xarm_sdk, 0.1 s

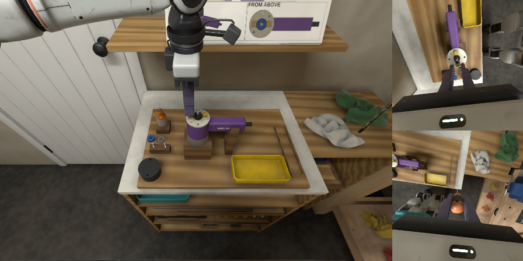R 403 -373 391, 0 0 -100, 0 -100 0, 33. L 489 19 223, 0 0 -100, -100 0 0, 21. Base. Head 0 52. Camera 145 0 562, 62 0 -79, 0 -100 0
right.set_servo_cartesian([403.2, -373.3, 390.7, 180.0, -0.1, -0.1])
right.set_gripper_position(216)
left.set_servo_cartesian([488.6, 18.5, 222.6, -179.8, -0.1, -89.8])
left.set_gripper_position(140)
base.move(0.0, 0.0, 0.0)
head.move(0.1, 52.0)

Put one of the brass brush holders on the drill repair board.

right.set_servo_cartesian([403.3, -373.2, 390.8, 180.0, 0.0, -0.1])
right.set_gripper_position(1)
left.set_servo_cartesian([488.6, 18.5, 210.6, -179.8, 0.0, -89.7])
base.move(0.0, 0.1, 0.0)
head.move(0.1, 51.9)
